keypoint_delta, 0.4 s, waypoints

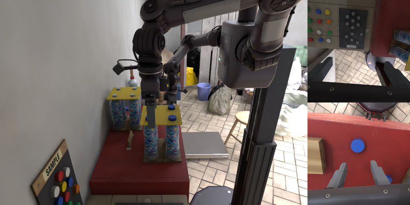R 71 619 1157, -15 99 -8, 17 -5 -98, 50. L -15 294 537, 0 100 0, 3 0 100, 110. Base. Camera 1602, -2 43 90, 100 4 0

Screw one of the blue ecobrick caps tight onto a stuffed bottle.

R501513491526500517544507521 L500500499500500501500500501 B500500500
